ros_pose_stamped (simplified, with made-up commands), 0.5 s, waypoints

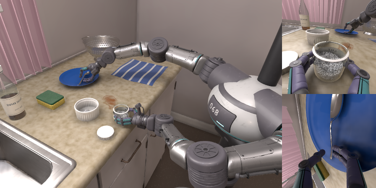R 502 -480 33, 74 -17 -65, -64 14 -76, 14, tips 0 -13 96, 8 12 97, -8 12 97. L 379 -186 24, 69 -71 -15, -72 -69 0, 51, tips 0 33 95, 8 -30 96, -8 -30 96. Camera 482 349 485, -26 -79 -56, -96 29 4
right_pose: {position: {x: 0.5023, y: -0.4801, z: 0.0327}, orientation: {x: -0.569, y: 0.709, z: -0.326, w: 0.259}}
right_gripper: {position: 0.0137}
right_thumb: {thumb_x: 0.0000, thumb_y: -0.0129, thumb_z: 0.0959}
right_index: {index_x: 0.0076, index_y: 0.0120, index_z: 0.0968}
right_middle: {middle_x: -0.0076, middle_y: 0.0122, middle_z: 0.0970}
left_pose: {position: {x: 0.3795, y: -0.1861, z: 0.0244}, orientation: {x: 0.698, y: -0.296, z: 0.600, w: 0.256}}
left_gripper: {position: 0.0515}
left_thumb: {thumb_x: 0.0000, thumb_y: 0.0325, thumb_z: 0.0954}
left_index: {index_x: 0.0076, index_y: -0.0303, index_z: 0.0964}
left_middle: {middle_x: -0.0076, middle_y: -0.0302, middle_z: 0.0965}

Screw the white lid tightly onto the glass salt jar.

right_pose: {position: {x: 0.4815, y: -0.4708, z: 0.0714}, orientation: {x: -0.596, y: 0.688, z: -0.330, w: 0.249}}
right_gripper: {position: 0.0162}
right_thumb: {thumb_x: 0.0000, thumb_y: -0.0149, thumb_z: 0.0959}
right_index: {index_x: 0.0076, index_y: 0.0140, index_z: 0.0969}
right_middle: {middle_x: -0.0076, middle_y: 0.0126, middle_z: 0.0972}
left_pose: {position: {x: 0.3794, y: -0.1861, z: 0.0243}, orientation: {x: 0.698, y: -0.296, z: 0.600, w: 0.256}}
left_gripper: {position: 0.0365}
left_thumb: {thumb_x: 0.0000, thumb_y: -0.0064, thumb_z: 0.0805}
left_index: {index_x: 0.0076, index_y: 0.0023, index_z: 0.0870}
left_middle: {middle_x: -0.0076, middle_y: 0.0024, middle_z: 0.0870}
